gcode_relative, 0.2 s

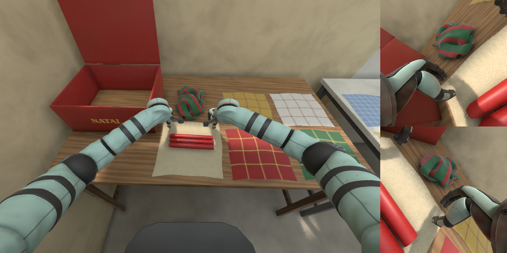R 591 -105 834, 0 -1 -100, 98 17 0, 35, tips 13 16 104, 18 63 105, 4 63 105. L 598 96 834, 0 0 -100, -100 2 0, 35, tips 13 -16 104, 18 -63 105, 4 -63 105. Base. Head 0 46. Camera 123 0 1395, 63 0 -78, 0 -100 0

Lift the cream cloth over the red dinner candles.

T1 G91 G1 X0.1 Y-1.2 Z-2.8 A0.0 B0.0 C0.0 S35.3
T2 G91 G1 X0.1 Y-0.2 Z-2.8 A0.0 B0.0 C0.0 S35.2
